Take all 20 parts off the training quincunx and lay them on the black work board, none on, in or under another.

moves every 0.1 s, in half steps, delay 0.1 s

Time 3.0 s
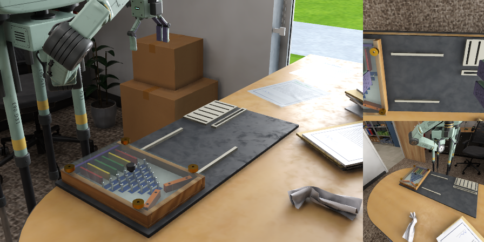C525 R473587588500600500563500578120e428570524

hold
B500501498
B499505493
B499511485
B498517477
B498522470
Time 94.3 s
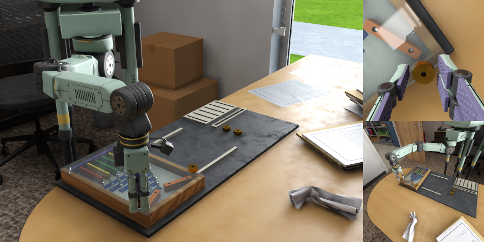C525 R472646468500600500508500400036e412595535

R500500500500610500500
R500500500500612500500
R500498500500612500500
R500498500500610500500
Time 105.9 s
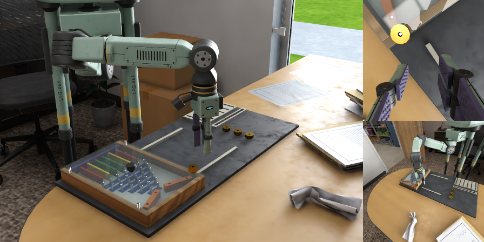C525 R511637516501600500479500598038e424577540

R472502463498506501500
R488502484
hold
hold
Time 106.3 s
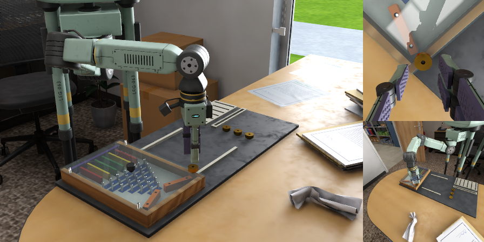C525 R505637508500600500488500599038e420577540

R501500502500500500500
hold
R500502500500502500500
R500516500500510500500
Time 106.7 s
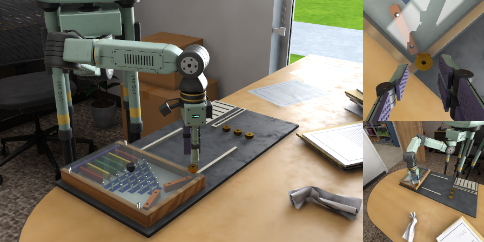C525 R505637508500600500489500599038e420577540

R501530502500518500500
R500534500500514500500
R500532500
R500526500500502500500
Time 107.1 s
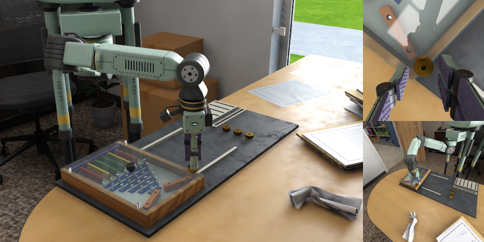C525 R505643508500600500498500600038e420579539

R500518500
R500510500
hold
hold
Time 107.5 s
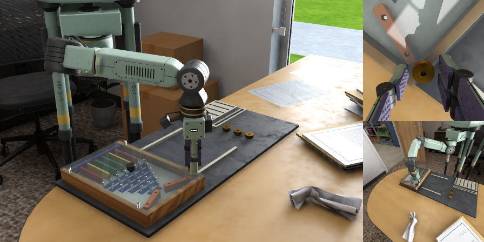C525 R505647508500600500498500600038e420580539

hold
R500500500500500500482
hold
hold
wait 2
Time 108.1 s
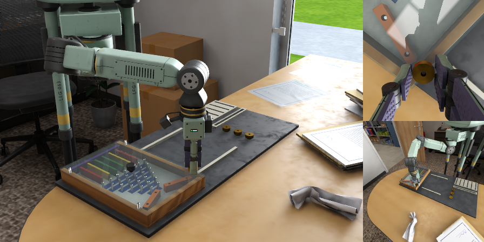C525 R505647508500600500499500600026e420581539

hold
R501500502500500500493
hold
R501500502500476500500
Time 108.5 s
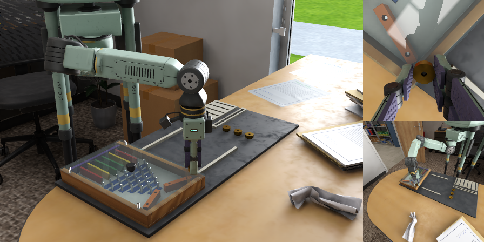C525 R505647508500600500498500600025e420580539

R499500503500432500500
R501500502500400500500
R501500502500390500500
R501500502502390499500
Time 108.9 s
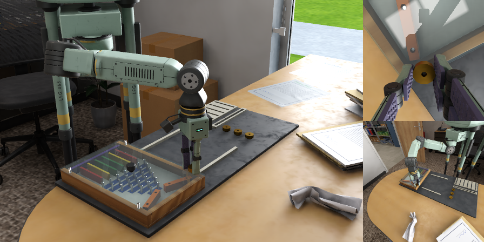C525 R505647508500600499457501590025e420583538

R500500500500392500500
R500500500500388500500
R500500500500388500500e500524493
R500500500500390500500
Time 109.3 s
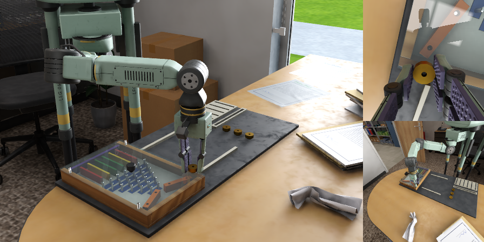C525 R505647508500600500405500530025e419587536

R500500500500390500500
R500500500500392500500
R500500500500392500500
R500500500500390500500
